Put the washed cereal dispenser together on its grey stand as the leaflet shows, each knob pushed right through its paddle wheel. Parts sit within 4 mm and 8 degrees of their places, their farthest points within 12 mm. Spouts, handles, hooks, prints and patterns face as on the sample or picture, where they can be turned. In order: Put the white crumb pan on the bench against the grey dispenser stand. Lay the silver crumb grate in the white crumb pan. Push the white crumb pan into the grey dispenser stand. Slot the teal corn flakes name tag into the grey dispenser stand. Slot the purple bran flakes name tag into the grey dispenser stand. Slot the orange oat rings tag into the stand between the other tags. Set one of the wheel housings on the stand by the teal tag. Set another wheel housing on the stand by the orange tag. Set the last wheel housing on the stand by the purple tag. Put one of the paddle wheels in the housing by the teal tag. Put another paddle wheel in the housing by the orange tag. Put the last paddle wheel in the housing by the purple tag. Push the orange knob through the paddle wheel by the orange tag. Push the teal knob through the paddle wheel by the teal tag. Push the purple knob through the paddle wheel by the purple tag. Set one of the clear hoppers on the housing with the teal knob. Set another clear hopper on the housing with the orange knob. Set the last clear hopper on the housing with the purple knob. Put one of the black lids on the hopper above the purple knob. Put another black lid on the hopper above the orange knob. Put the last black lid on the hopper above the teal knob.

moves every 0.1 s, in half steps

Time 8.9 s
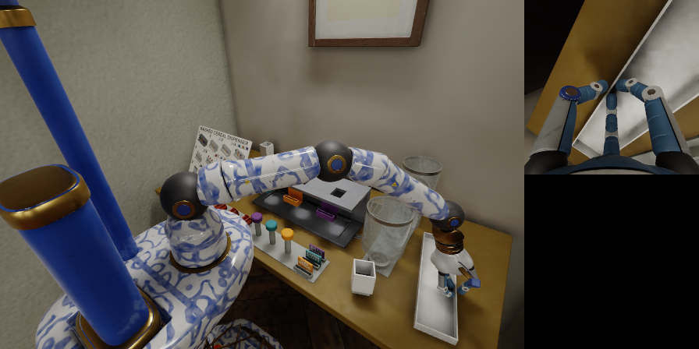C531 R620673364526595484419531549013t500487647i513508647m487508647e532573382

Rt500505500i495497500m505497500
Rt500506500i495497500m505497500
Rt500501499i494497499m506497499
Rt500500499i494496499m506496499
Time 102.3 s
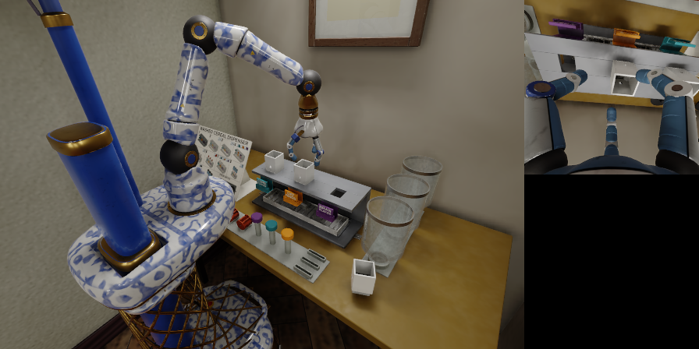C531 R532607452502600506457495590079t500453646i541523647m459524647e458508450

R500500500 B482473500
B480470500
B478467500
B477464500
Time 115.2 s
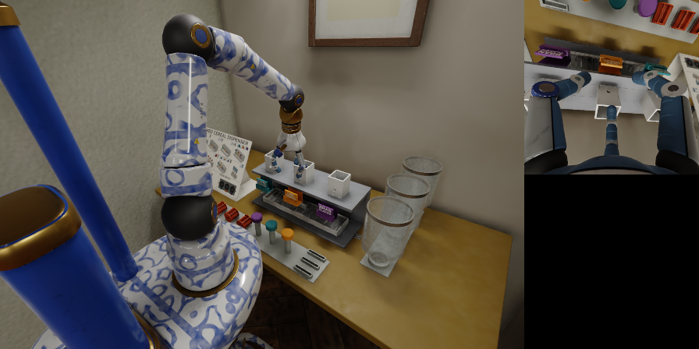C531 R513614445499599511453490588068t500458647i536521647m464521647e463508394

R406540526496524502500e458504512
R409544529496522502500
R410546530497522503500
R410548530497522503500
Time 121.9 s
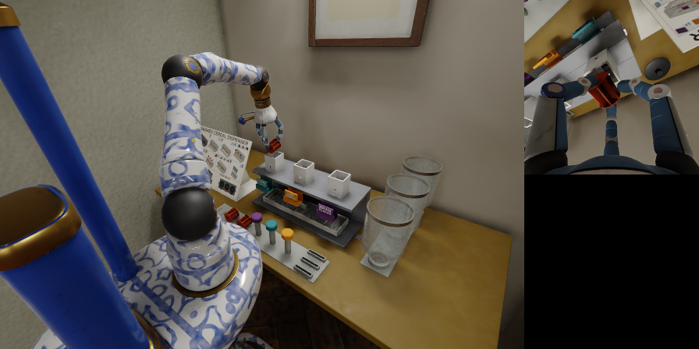C531 R499606491509599509521489597039t500468647i516509643m472516647e448527419

R501518496
R500518497
R501514499
R500510497
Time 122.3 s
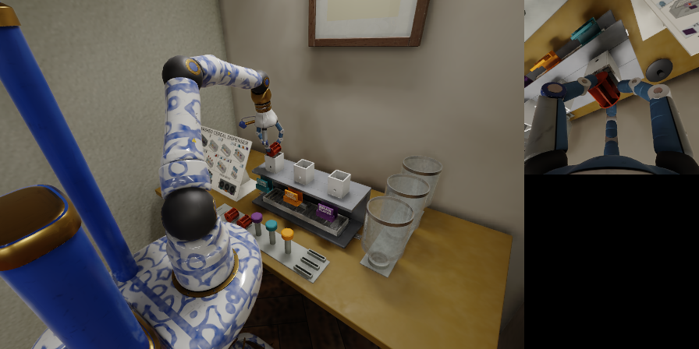C531 R499610490509599509521490597039t500468647i516509643m472516647e448528419

R498506496499500501500
R500510500493500507500
R506518506488502513500
R507526507488502513500
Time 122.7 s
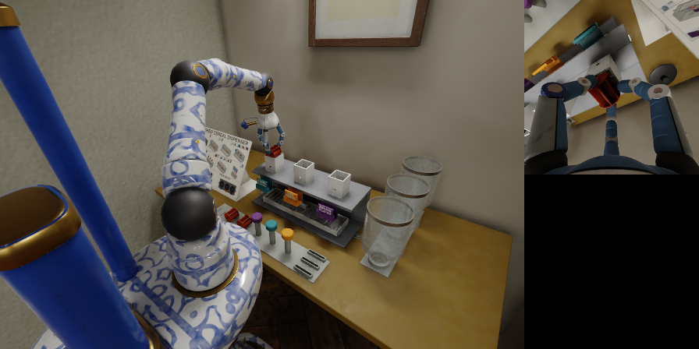C531 R499613490503600502522497597039t500468647i516509643m472516647e451531422

R506528506492500509500
R501518501496500504500
hold
hold
Rt500508498m508492497
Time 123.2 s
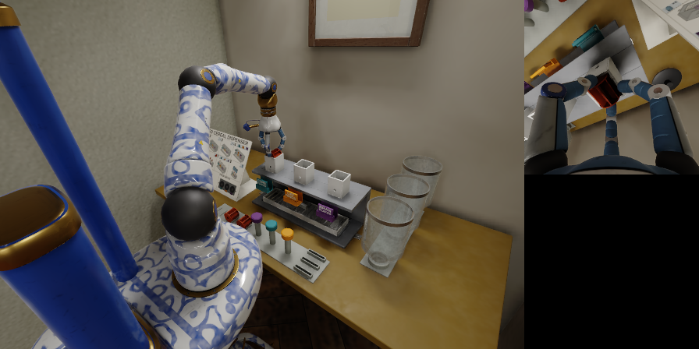C531 R500617491500600500523500597039t500468647i516509643m472516647e455535426

R500498500t500503499m503497499
Rt500499500m499500500
R500498500i501501500m498500500
Rt500498500i502501500m498500500
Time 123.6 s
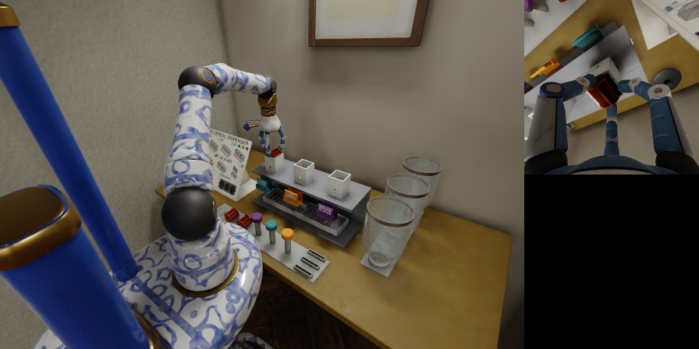C531 R500616491500600500523500597042t500466647i516510643m470517647e455535425

Rt500498500i503502500m498500500
Rt500495500i508504501m496502500
Ri512507503
Rt500498500i512507503m498501500
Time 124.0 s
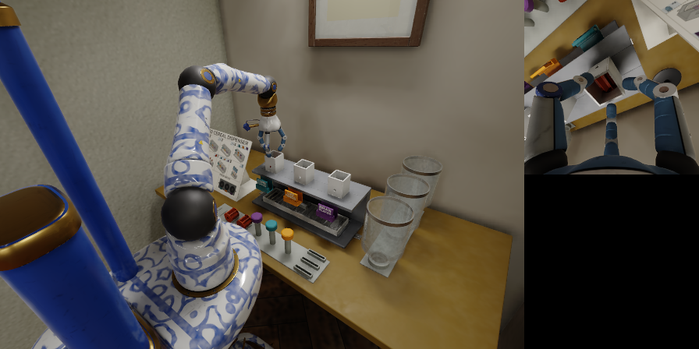C531 R500616491500600500523500597054t500462647i525515645m467519647e455535425

Ri509505503
R499498499t500499500i507504501m499501500
R490488493t500496500i507504501m497502500
R477478483e476480485
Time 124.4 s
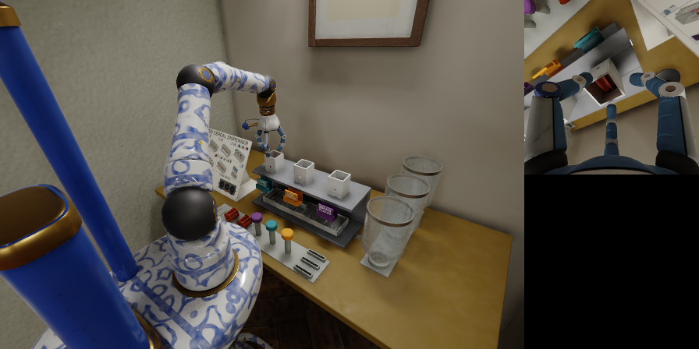C531 R499615490500600500522500597062t500461647i533519646m466519647e454534425

R456470468
R435472455500500497500t500499500
R427494446
R425522448
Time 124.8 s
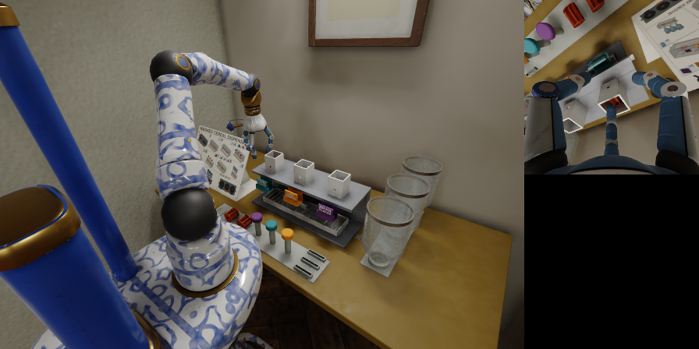C531 R484612480502600501523499597067t500458647i536521647m464521647e444524415

R430548455499498501500e457482470
R434566462
R441574466
R446578470
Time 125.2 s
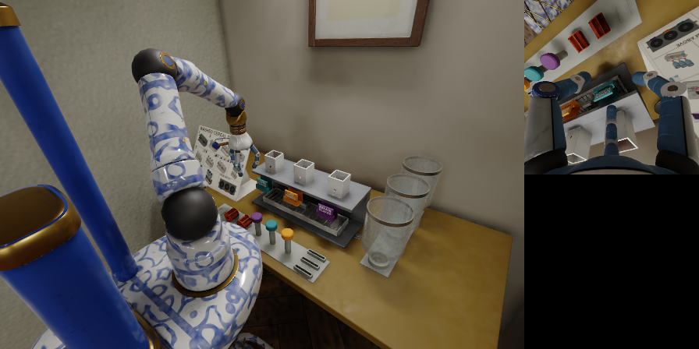C531 R472624473501600500522499598068t500458647i536521647m464521647e436522411

R448580470
R447582471500498500500
R451584473e473524516
R453584474e474530519
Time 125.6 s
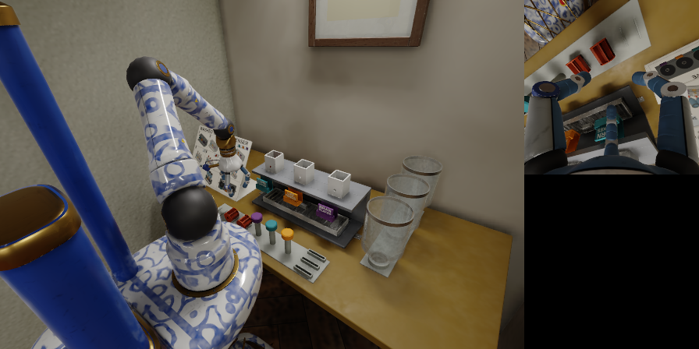C531 R459645466501600500521500598068t500458647i536521647m464521647e430526413

R456576477e481528517
R464566480e486526517
R476546485e492520514
R484528490e497512509
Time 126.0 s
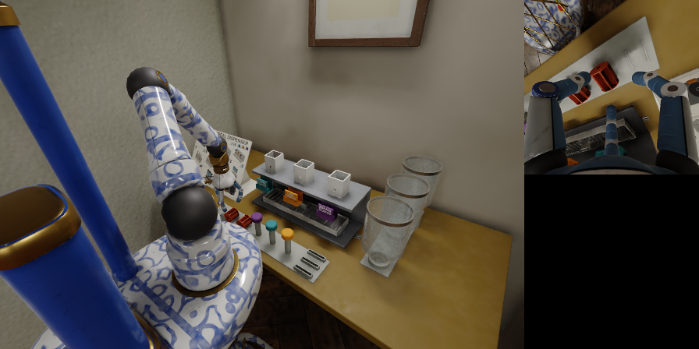C531 R452658462501600500521500598068t500458647i536521647m464521647e426532417

R493512496e502506504
Re501502501
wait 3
R500500500
hold
hold
R499518501t500503500i497498500m503499500
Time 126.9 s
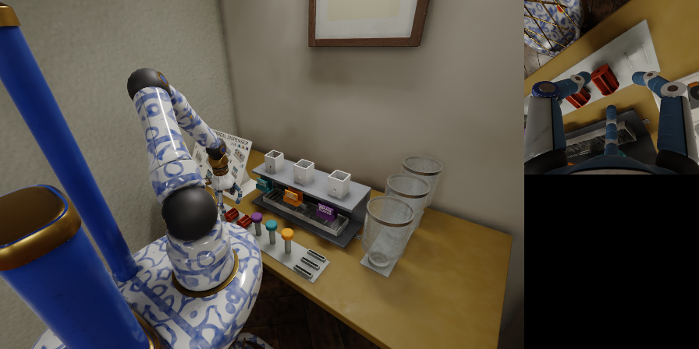C531 R452659462501600500521500598068t500458647i536521647m464521647e426532417

R499534501500502503500t500509500i493495500m508496500
R500538503t500512500i489494500m511494500
R500530500500500500500t500506500i495497500m505497500
R500518500t500504499i494497498m506496498
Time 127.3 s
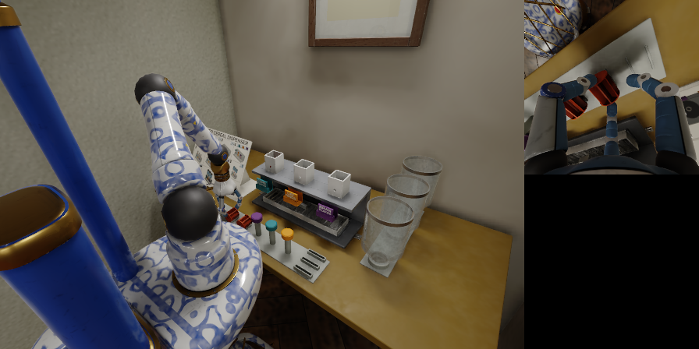C531 R451666462500600500522500598050t500467647i528516647m471517647e428537421

Rt500507497i492495496m509494496
Rt500510496i489493495m512492495
Rt500509497i492495497
Rt500510497i494497498m510489496
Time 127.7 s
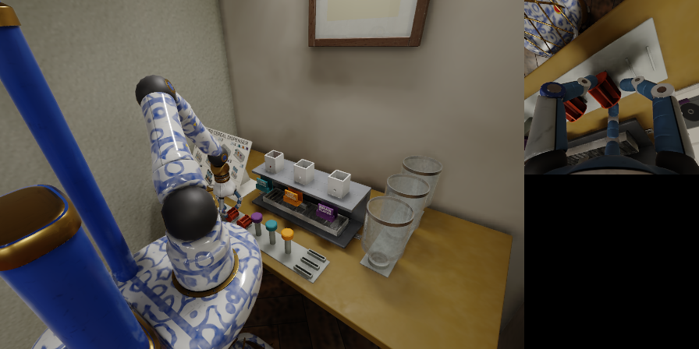C531 R451667462500600500521500598040t500469646i518510643m475519646e428538422

Ri497498500
Ri498499500m508488497
hold
R500496500
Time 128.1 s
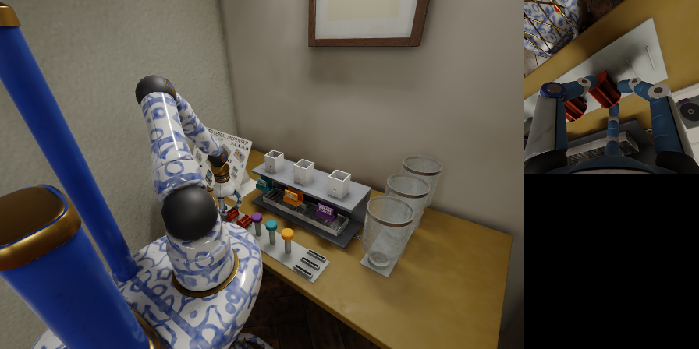C531 R451667462500600500521500598038t500469646i516509642m475519646e428537422

R501484499m508487496
R504468498
R517444500e499468475
R533426501501500499500e504458467
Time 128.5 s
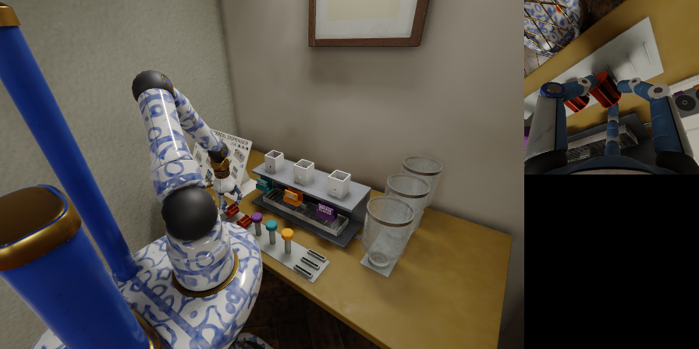C531 R453660462500600500521500598038t500469646i515509642m474518646e428533418

R548420499e513454466
R559420499503500497500m508486496
R564422500
R566424500503500497500
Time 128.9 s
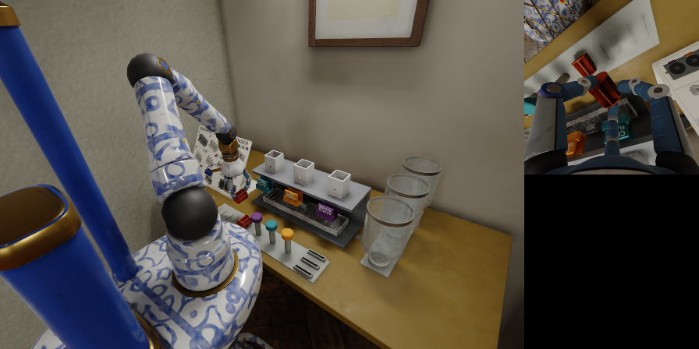C531 R463645462501600502521497598038t500469646i515509642m474518646e433523411

R569424500
R571424501501500496500
R572428503503500494500e521480481
R575432506
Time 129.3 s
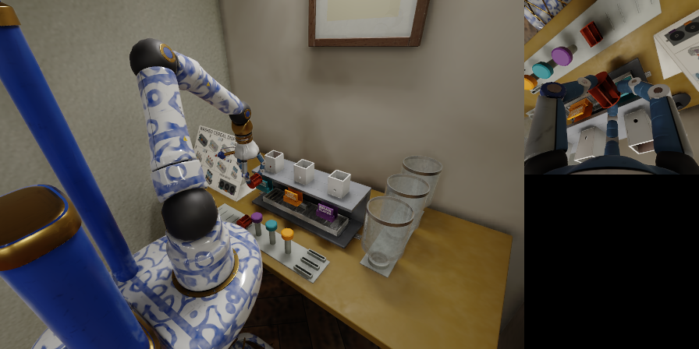C531 R479628462504600504521495598038t500468646i515509642m474517646e439516405

R575434508503500497500
R578434511503500497500
R579436510503500497500
R582442510503500497500
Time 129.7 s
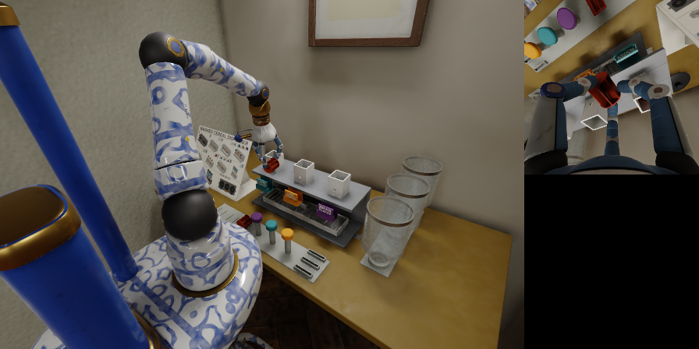C531 R498611464506600506521492597038t500468646i515509642m474517646e446514404

R588452510503500497500
R592466508501500496500m508486495e536514523
R588486507503500497500e536520529
R578504505503500497500
